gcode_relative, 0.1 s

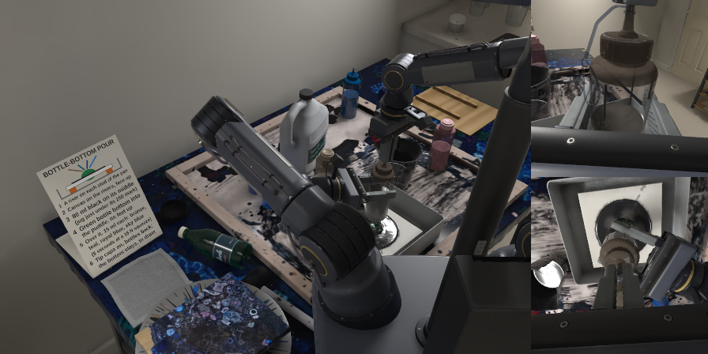R 398 47 1069, 0 0 -100, -65 76 0, 7. L 402 33 969, 21 -97 -9, -98 -21 0, 54. Base. Camera -615 325 1854, 76 1 -64, 1 -100 0

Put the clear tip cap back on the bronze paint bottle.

T1 G91 G1 X-0.1 Y-0.1 Z0.4 A-0.1 B0.1 C0.0 S0.0
T2 G91 G1 X0.0 Y0.0 Z0.0 A0.0 B0.0 C0.0 S48.1
